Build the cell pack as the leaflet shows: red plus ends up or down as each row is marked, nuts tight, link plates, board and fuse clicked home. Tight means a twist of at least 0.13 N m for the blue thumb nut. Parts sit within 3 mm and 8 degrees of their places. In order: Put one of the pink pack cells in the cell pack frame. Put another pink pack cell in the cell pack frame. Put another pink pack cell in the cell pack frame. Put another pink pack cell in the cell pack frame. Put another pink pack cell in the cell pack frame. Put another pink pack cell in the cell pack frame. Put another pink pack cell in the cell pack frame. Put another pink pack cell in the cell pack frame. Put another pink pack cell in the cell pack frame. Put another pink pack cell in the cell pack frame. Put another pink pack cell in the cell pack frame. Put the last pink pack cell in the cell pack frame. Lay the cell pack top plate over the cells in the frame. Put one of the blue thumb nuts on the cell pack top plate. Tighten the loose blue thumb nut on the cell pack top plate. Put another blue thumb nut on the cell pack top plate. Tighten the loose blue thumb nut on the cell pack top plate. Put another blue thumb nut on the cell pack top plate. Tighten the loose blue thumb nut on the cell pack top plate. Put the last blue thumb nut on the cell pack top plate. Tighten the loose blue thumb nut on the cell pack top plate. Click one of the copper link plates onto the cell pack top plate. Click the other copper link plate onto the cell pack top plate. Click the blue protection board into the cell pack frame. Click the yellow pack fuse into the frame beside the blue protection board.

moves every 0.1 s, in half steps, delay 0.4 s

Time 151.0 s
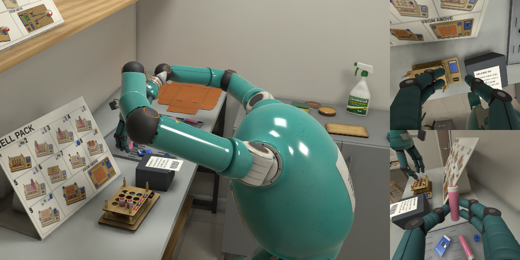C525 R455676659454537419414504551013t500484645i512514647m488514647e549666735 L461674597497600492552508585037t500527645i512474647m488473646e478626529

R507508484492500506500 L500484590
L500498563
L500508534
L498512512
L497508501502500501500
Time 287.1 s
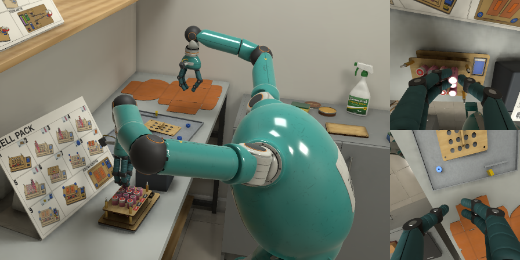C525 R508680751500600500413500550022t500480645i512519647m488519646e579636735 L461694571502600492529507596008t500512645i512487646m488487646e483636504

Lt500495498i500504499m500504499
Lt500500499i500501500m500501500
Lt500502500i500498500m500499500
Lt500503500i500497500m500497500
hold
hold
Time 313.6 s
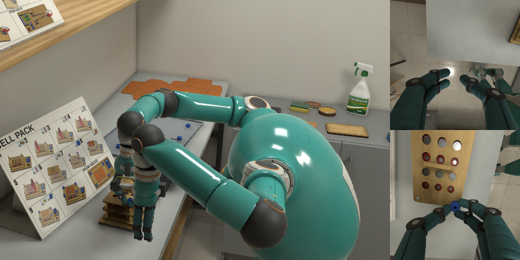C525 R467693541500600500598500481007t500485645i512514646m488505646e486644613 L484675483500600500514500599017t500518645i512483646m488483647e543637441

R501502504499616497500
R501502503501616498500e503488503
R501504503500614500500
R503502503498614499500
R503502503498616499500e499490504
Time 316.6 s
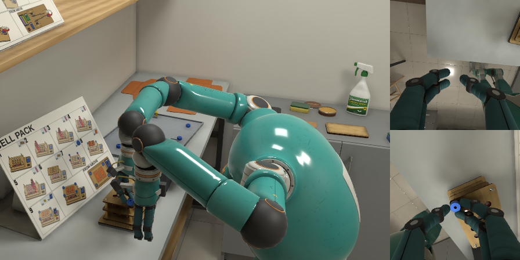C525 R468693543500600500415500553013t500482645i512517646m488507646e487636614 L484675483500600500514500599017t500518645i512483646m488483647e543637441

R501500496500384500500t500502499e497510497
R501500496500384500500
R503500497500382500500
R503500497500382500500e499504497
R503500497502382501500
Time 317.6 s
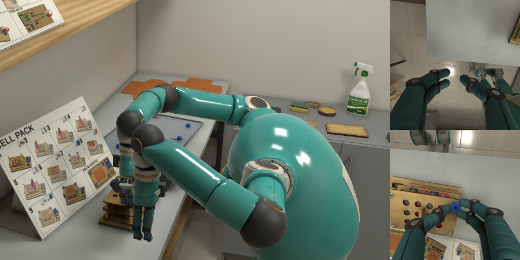C525 R467693542500600500503500400012t500483645i512516646m488509646e486641614 L484675483500600500514500599017t500518645i512483646m488483647e543637441

R503500503502384501500t500502499m500499499
R503500503502384501500e499500502
R503500503502384501500m500499499
R501500504502384501500m500499500
R501500504502384501500t500503499
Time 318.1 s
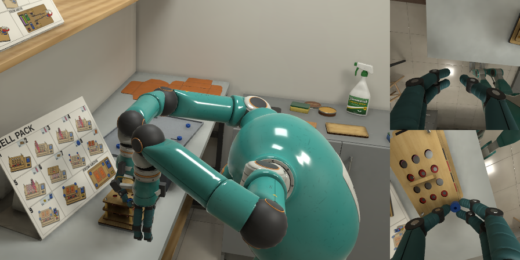C525 R467693542500600500590500456012t500483645i512516646m488509646e485644613 L484675482500600500514500599017t500518645i512483646m488483647e543637441

R499500504502382501500
R499500504502390501500m500499500e500498500
R499500504501432503500
R497498503501476503500t500503499m500499500
hold
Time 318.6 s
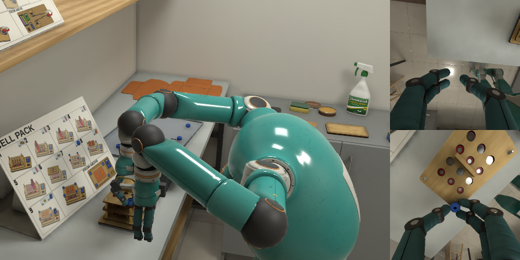C525 R467693542500600500581500558012t500483645i512516646m488509645e485646613 L484675482500600500514500599017t500518645i512483646m488483647e543637441

R497500503500500500500
Rt500501500i500497500m500497501
R497500503500502500500t500499500i500496500
R497502503500504500500m500496500
R497502503500506500500i500501500m500499500
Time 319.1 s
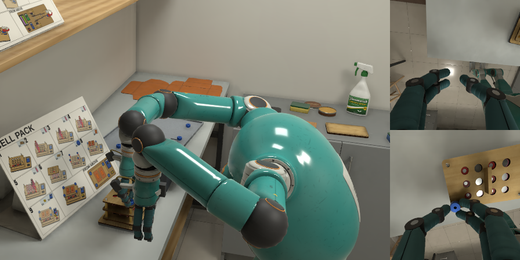C525 R468692542500600500541500591012t500483645i512516646m488508646e485646613 L484675483500600500514500599017t500518645i512483646m488483647e543637441

R496504501500510500500t500506498i500498499m500497498
R496504501500516500500t500510497i500495498m500494497
R497502501500530500500t500513496i500492497m500491496
R497502501500564500500
R497502501500598500500
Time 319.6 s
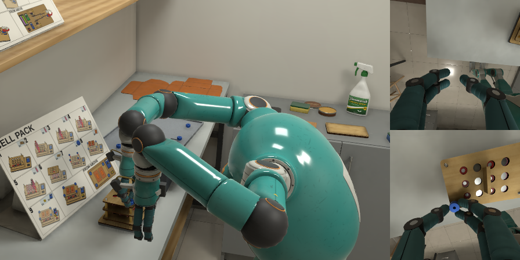C525 R468693542500600500543500590012t500481645i512514646m488507647e485646614 L484675483500600500514500599017t500518645i512483646m488483647e543637441

R497502503500614500500e501490503
R497502503500618500500
R499502504500618500500
R499502504500618500500
R501502504499618497500e500492500
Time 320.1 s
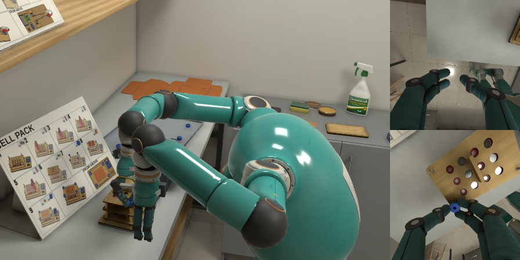C525 R468693542500600500579500561009t500484645i512512646m488506646e485646613 L484675482500600500514500599017t500518645i512483646m488483647e543637441

R501502504499618497500
R503502505501618498500
R503502503501618498500e501494503
R503502503500618500500
R505502504498618499500e499492502
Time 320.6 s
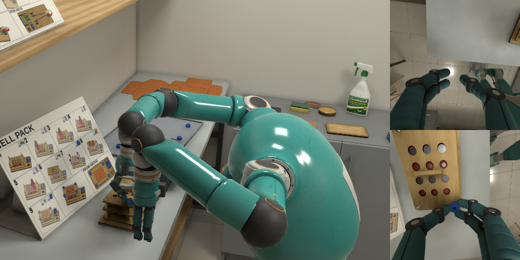C525 R467693542500600500591500458009t500483645i512512646m488506646e485644614 L484675482500600500514500599017t500518645i512483646m488483647e543637441

R506502502499616497500
R506502502499616497500e502486501
R504502499499618497500
R504502499499618497500
R505502497498618499500
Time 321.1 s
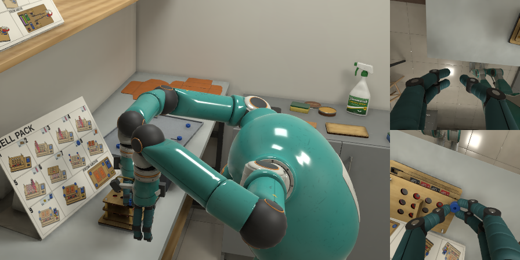C525 R467693542499600500505500400009t500484645i512512646m488507646e486642614 L484675483500600500514500599017t500518645i512483646m488483647e543637441

R505502497498616499500e503488499
R503502497498616499500
R503502497498618499500e506482500
R501502496498618499500
R501502496498618499500
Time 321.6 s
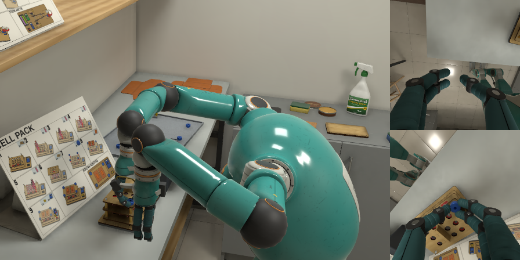C525 R467693543500600500414500449009t500484645i512513646m488507646e486640614 L484675483500600500514500599017t500518645i512483646m488483647e543637441

R501502496498618499500e505486497
R499502497498618499500
R499502497498618499500e507482498
R499502497498610499500
R498502499500570500500
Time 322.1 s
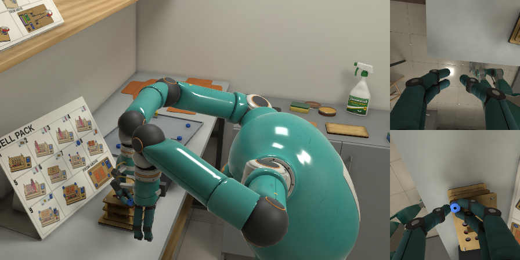C525 R467693543500600500415500552009t500484645i512513646m488507646e487636614 L484675483500600500514500599017t500518645i512483646m488483647e543636441

hold
hold
hold
R497502501500488500500t500505498i500497499m500495498
R497500501500468500500t500501500i500499500m500499500
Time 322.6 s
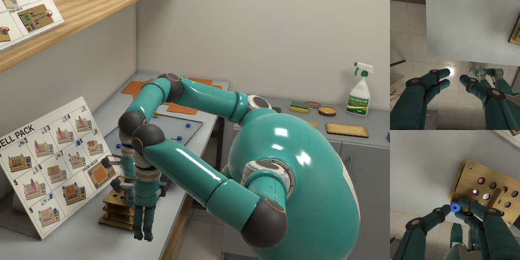C525 R468693542500600500492500600008t500484645i512513646m488506646e489632614 L484675483500600500514500599017t500518645i512483646m488483647e543637441

R497500501500434500500t500499500i500501500m500502500
R496500501500402500500t500497500i500502500m500503500e496508499
R496500499501386503500m500503500
R498500499501384503500i500502500
R498500499500384500500t500501500i500500499m500502500
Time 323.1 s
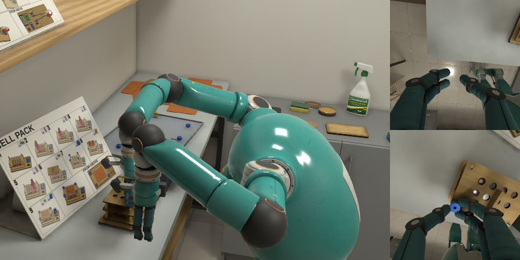C525 R468693542500600500483500598010t500483645i512514646m488506646e488633614 L484675483500600500514500599017t500518645i512483646m488483647e543637441

R499500497500384500500t500502500e496512499
R499500497500382500500i500499500
R499498497502384501500
R501498496502384501500t500501500
R501500496500382500500e498508499
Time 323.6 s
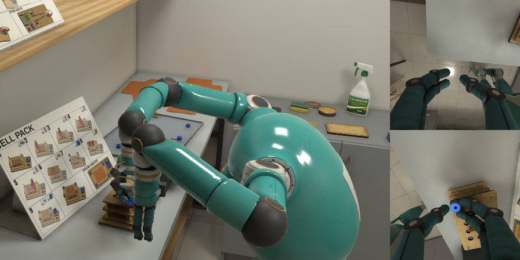C525 R468693543500600500407500538015t500481645i512516646m488509646e487637614 L484675483500600500514500599017t500518645i512483646m488483647e543637441

R501500498500382500500
R503500499500384500500
R503500497502384501500
R503500499502384501500e500504500
R503498499500384500500
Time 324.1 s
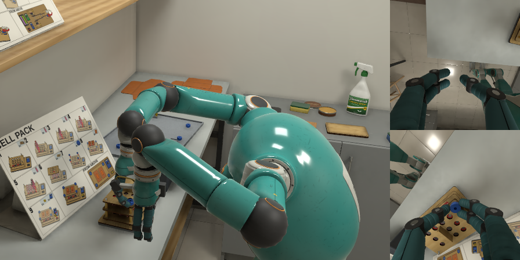C525 R467693542500600500424501435013t500483645i512515646m488511646e486640614 L484675483500600500514500599017t500518645i512483646m488483647e543637441

R503498499500382500500
R504500499502382501500m500499500e499504496
R502500501502384501500t500501499
R502500501502384501500m500498500
R502500501502384501500t500502499
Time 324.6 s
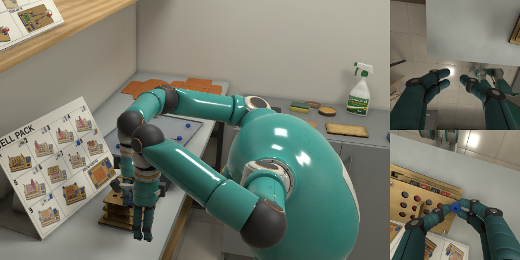C525 R467693542500600500521500402013t500483645i512515646m488511646e486643614 L484675483500600500514500599017t500518645i512483646m488483647e543637441

R500500500502384501500e500506500
R500500500502382501500
R501500503500384500500
R499500502500384500500t500503499e499502504
R499500502501384503500
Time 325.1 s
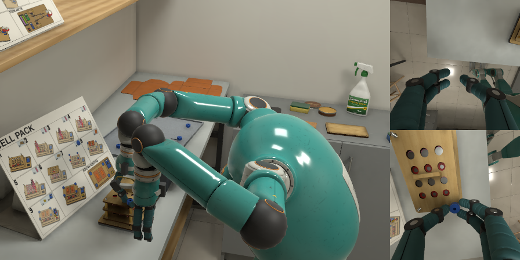C525 R467693542500600500597500474014t500482645i512515646m488510647e485645613 L484675483500600500514500599017t500518645i512483646m488483647e543637441

R499500502501392503500m500499499
R499500502502432501500
R499500502500474500500
hold
hold
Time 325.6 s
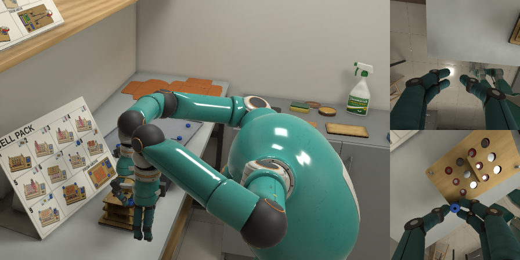C525 R467693542500600500567500574013t500482645i512515646m488510647e485646614 L484675483500600500514500599017t500518645i512483646m488483647e543637441

R500500500500504500500t500501500i500497500m500501500
R500502500500506500500t500499500i500496500
R500502500500508500500
R499502502500508500500i500496500
R498502499500516500500t500503499i500499500m500499500
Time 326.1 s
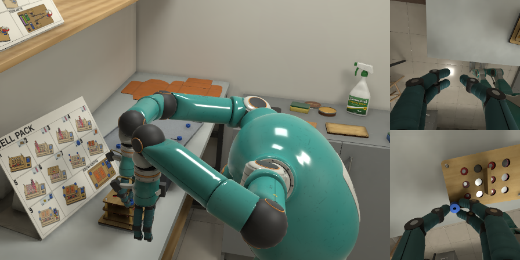C525 R468693542500600500542500591013t500482645i512515646m488510646e485647614 L484675483500600500514500599017t500518645i512483646m488483647e543637441

R498502499500530500500t500508497i500497498m500496498
R500502500500562500500t500512496i500494497m500492497e501494503
R500500500498596499500m500491497
R500500500498612499500i500494498m500492497
R500500500498616499500e502488501
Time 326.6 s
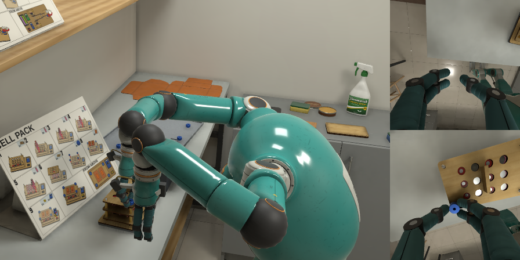C525 R467693542500600500550500587013t500481645i512512647m488511646e485647614 L484675483500600500514500599017t500518645i512483646m488483647e543637441

R500500500499616497500
R501500503499616497500
R501500503498616499500
R502500501500616500500e502492501
R502500501501616498500
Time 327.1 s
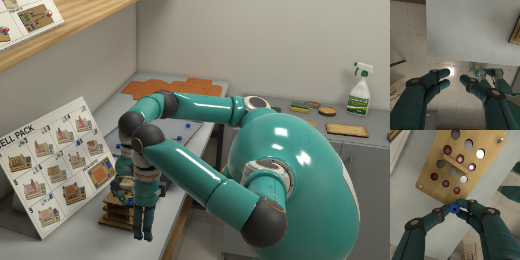C525 R467693542499600500598501520010t500484645i512511646m488509646e485645614 L484675483500600500514500599017t500518645i512483646m488483647e543637441

R502500501499616497500
R502500501498616499500e501490503
R502500501498616499500
R502500501498616499500
R502500501498616499500e501488503
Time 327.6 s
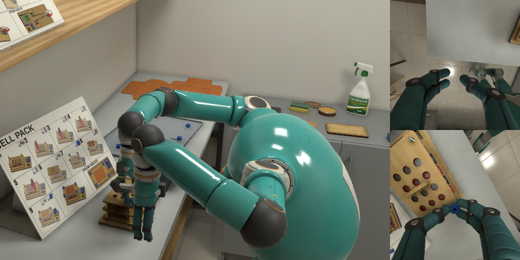C525 R467693542500600500563500423010t500483645i512511646m488509646e485644613 L484675483500600500514500599017t500518645i512483646m488483647e543637441

R502500501498616499500
R503500499499616497500
R503500499499616497500e503488499
R503500499498616499500
R503502499500616500500
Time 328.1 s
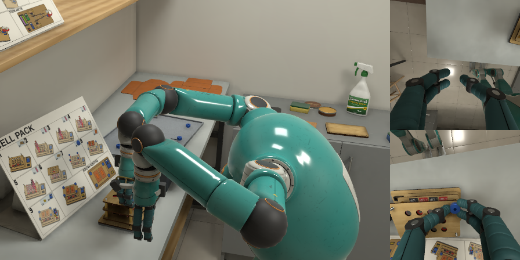C525 R467693542500600500461500408010t500484645i512511646m488510646e486642614 L484675483500600500514500599017t500518645i512483646m488483647e543637441

R503502499500616500500e505486497
R503500499498616499500
R500500500498616499500
R500500500498614499500e504486501
R500502500498616499500
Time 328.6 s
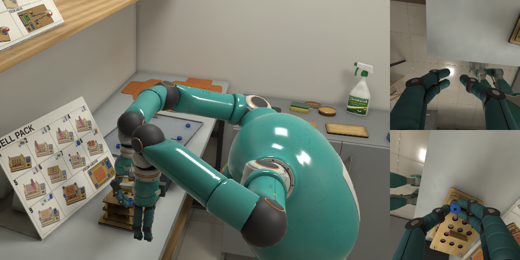C525 R467693542500600500400500492010t500484645i512512646m488510646e486639614 L484675483500600500514500599017t500518645i512483646m488483647e543637441

R500502500498616499500e506480500
R500500500500608500500
R500500500500568500500
R500502500500524500500
Rt500507498i500494498m500493498
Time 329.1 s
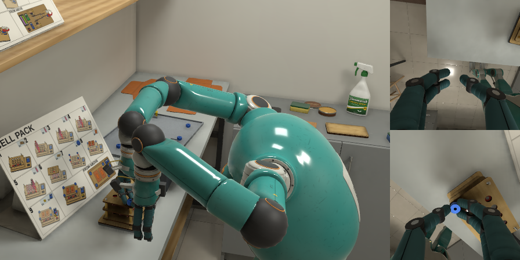C525 R467693542500600499446500584010t500484645i512512646m488510646e487635614 L484675483500600500514500599017t500518645i512483646m488483647e543637441

Rt500505498i500496498m500495498
R500500500500498500500m500496498
R500500500500488500500t500502499i500499499m500499499
R500500500500470500500t500499500i500501500m500501500
R500498500500434500500i500502500m500502500
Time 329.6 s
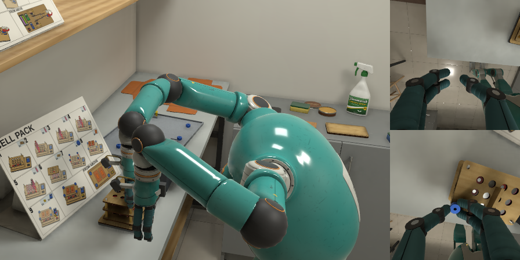C525 R467693542500600500495500600010t500484645i512512646m488510646e488633614 L484675483500600500514500599017t500518645i512483646m488483647e543637441

R500498500502400501500t500499500
R500498500502386501500e497512503
R500498500500384500500
R500500500500384500500t500501500
R498500499502382501500t500502500i500499500e498510499
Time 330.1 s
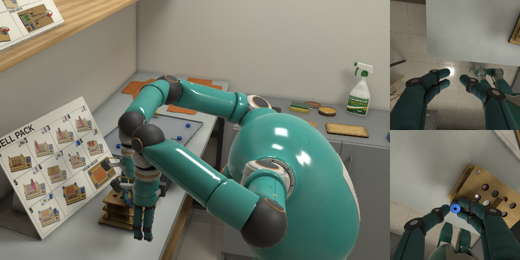C525 R468693542500600500460500592014t500482645i512514646m488511646e488634614 L484675483500600500514500599017t500518645i512483646m488483647e543637441

R500500500502384501500
R501500498502384501500
R500502500502382501500
R501500498500382500500m500499500e498506499
R501500498500384500500t500502499
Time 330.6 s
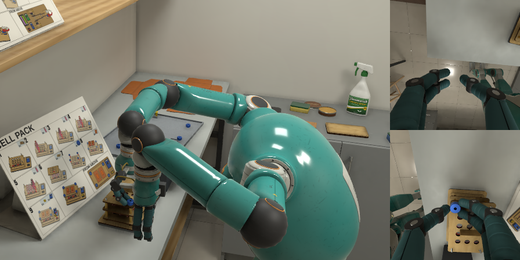C525 R467693542500600500400500507014t500482645i512515646m488512646e487638614 L484675483500600500514500599017t500518645i512483646m488483647e543637441

R500500500502384501500
R501500498502384501500
R501500498502382501500e500506500
R503500499500382500500t500502499
R500498500500384500500
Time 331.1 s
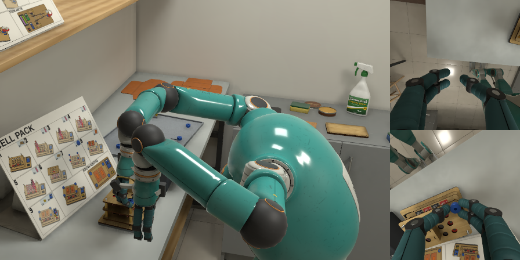C525 R467693542500600500448500415013t500483645i512514646m488512646e486641614 L484675483500600500514500599017t500518645i512483646m488483647e543637441

R500500500502384501500t500503499m500498499e500504500
R500500500501384503500
R501500498501382503500
R501500498502382501500t500504499
R501500498502382501500e500506500
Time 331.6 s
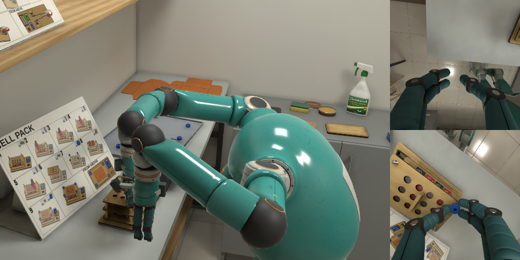C525 R467693542501600500552500414013t500483645i512514646m488513646e485644614 L484675483500600500514500599017t500518645i512483646m488483647e543637441

R500500500502382501500
R502500501502384501500
R503500499502384501500t500504498e500502500
R503500499502382501500m500498499
R502500501502390501500t500505498
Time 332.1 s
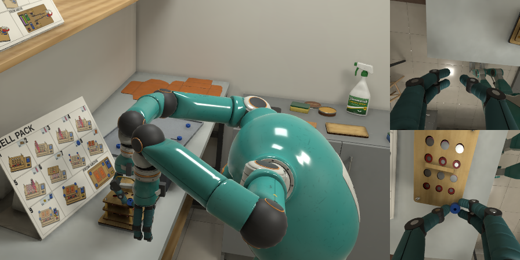C525 R467693542500600500600500507013t500483645i512514646m488512646e485646614 L484675483500600500514500599017t500518645i512483646m488483647e543637441

R502500501500432500500m500497499
R502498501500476500500
hold
R502500501
Rt500501500i500497500m500501500
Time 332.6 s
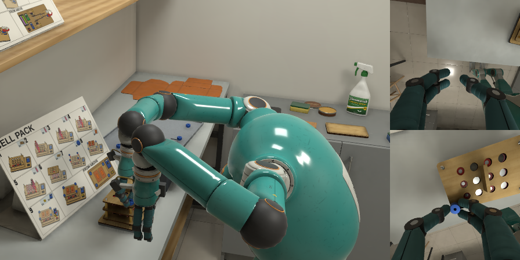C525 R467693542500600500546500589013t500483645i512514646m488512646e485647613 L484675483500600500514500599017t500518645i512483646m488483647e543637441

R502500501500502500500t500499501i500496501m500502501
R502502501500506500500t500498501
R502502501500508500500t500501499i500500499m500500501
R502502501500510500500t500507498i500497498m500496499
R500502500500516500500t500508497
R500502500500528500500t500506498e501492503
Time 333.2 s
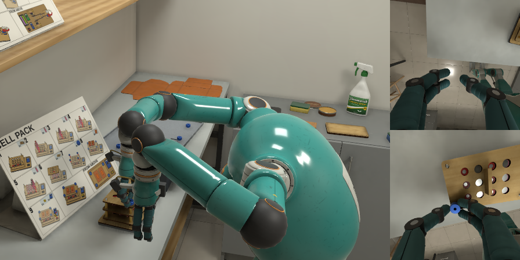C525 R467693542500600500542500591014t500482645i512513647m488513646e485647613 L484675483500600500514500599017t500518645i512483646m488483647e543637441

R502500501500562500500t500506498
R502500501498596499500t500507497i500496498m500496498
R502502501499614497500t500508497i500495498
R502500501499616497500t500510496i500494498m500495498e501494503
R502500501498616499500t500511496i500494498m500495498
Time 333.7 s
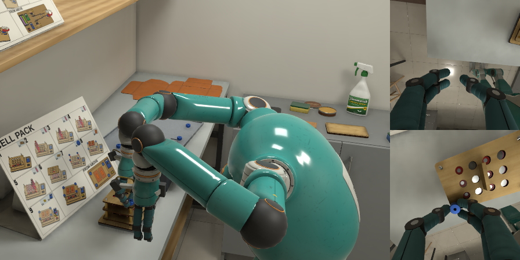C525 R467693542499600500559500580012t500483645i512512646m488512646e485647614 L484675483500600500514500599017t500518645i512483646m488483647e543637441

R502500501500616500500
R502500501499616497500e501494498
R502500501498616499500
R502500501498616499500e501490498
R503500499498618499500
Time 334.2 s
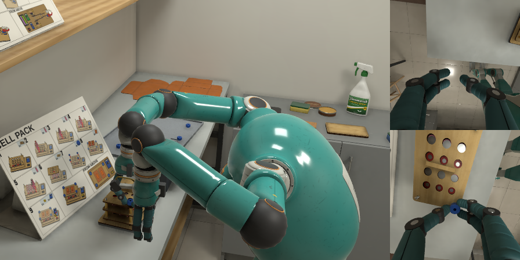C525 R467693542499600500599501489010t500484645i512511646m488511645e485646614 L484675483500600500514500599017t500518645i512483646m488483647e543637441

R503500499498618499500
R503500499499616497500e502492501
R503500499499616497500
R503500499498616499500
R503500499498616499500e502486501
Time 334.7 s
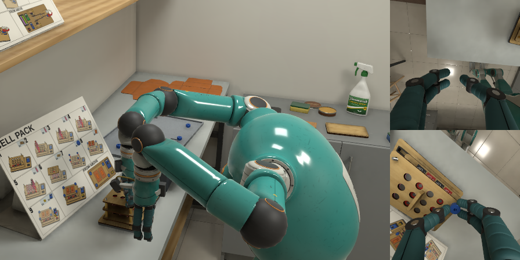C525 R467693542500600500536500407010t500484645i512511646m488511645e485644614 L484675483500600500514500599017t500518645i512483646m488483647e543637441

R503500499498618499500
R503500499498618499500
R503500499498616499500
R501500498498616499500e502488501
R501500498498616499500
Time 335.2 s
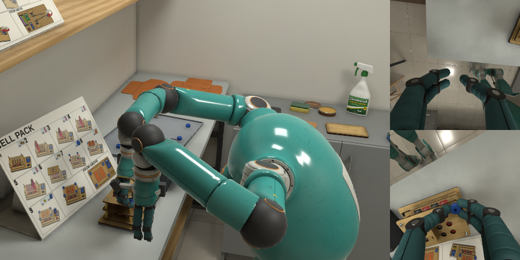C525 R467693542500600500434500425010t500485645i512512646m488512646e486642614 L484675483500600500514500599017t500518645i512483646m488483647e543637441

R500500500498616499500e504484499
R500502500498616499500i500492497m500493498
R500500500500616500500
R500500500501616498500e507482498
R502502501498616499500
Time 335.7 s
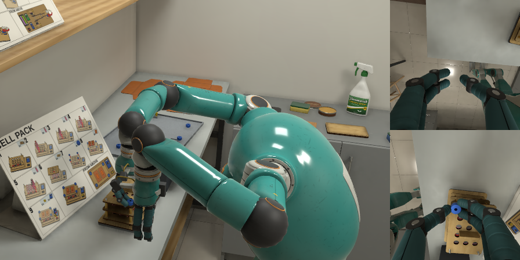C525 R468693542500600500403500523010t500485644i512512646m488512646e486639614 L484675483500600500514500599017t500518645i512483646m488483647e543636441

R501502503498608499500
R501502503500568500500
hold
R502500501501504498500
hold
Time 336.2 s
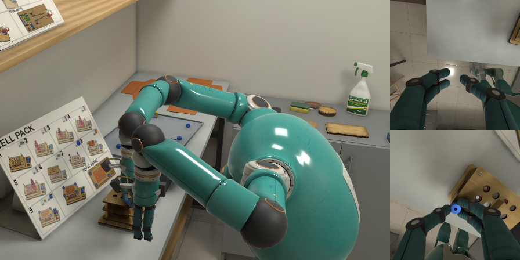C525 R467693542499600500475500597010t500485644i512513646m488511646e488634614 L484675482500600500514500599017t500518645i512483646m488483647e543637441

hold
R501500503500484500500t500507497i500494497m500497498
R501500503500466500500t500502499i500498499m500499499
R502498501500432500500t500499500i500501500m500501500e497506501
R502498501502400501500t500499500i500502500m500502500
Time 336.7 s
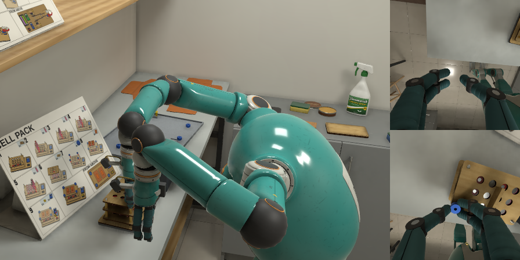C525 R467693542500600500495500600010t500485645i512512646m488511646e488634614 L484675483500600500514500599017t500518645i512483646m488483647e543637441

R502498501502384501500t500499500
R500498500500382500500m500501500e496512501
R498500499500382500500
R498500499499382502500t500502500i500498500
R500500500502384501500i500499500e498510499
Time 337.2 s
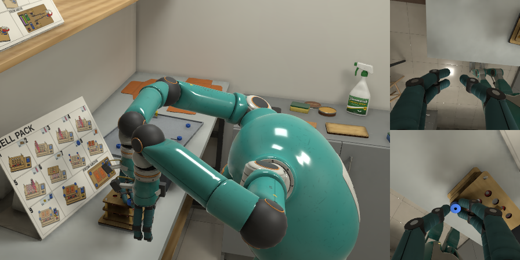C525 R468693542500600500441500581014t500483645i512515646m488512646e487635614 L484675483500600500514500599017t500518645i512483646m488483647e543637441

R500500500502384501500
R501500498502384501500
R501502498502382501500e499508497
R500500500500382500500m500499500
R500498500500384500500
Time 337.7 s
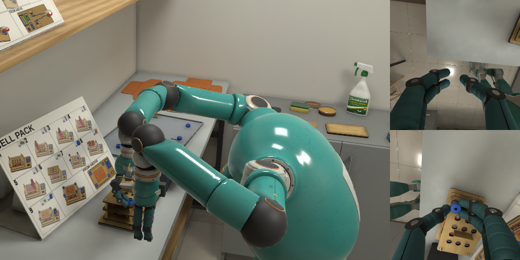C525 R467693542500600500401500484013t500484645i512515646m488513646e486639614 L484675483500600500514500599017t500518645i512483646m488483647e543637441

R501500498502384501500t500502499
R501500498502382501500e499508496
R500500500502382501500m500498500
R498500499500384500500e499504502
R500500500500384500500
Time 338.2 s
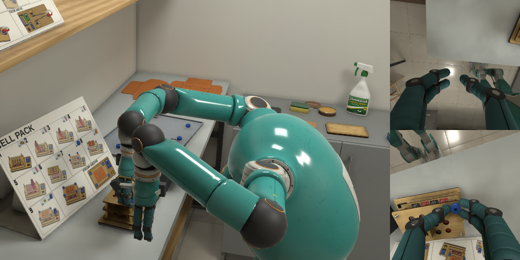C525 R467693542500600500469500405014t500483645i512515646m488514646e486642614 L484675483500600500514500599017t500518645i512483646m488483647e543637441

R500500500501384503500t500504498m500498499
R501500498501382503500
R501500498502382501500e501502498
R501500498502382501500
R501500496502382501500t500505499
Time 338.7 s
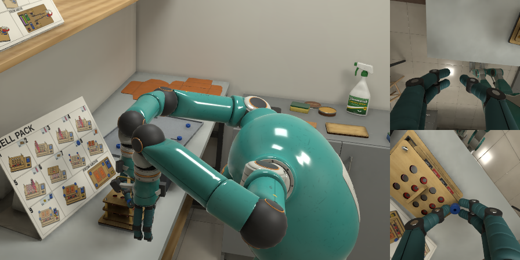C525 R468693542500600500570500429014t500483645i512515646m488513646e485644614 L484675483500600500514500599017t500518645i512483646m488483647e543637441

R503502497502382501500
R503500499502382501500e500500500
R504500499502382501500
R504500499502392501500
R504500499500432500500t500505498
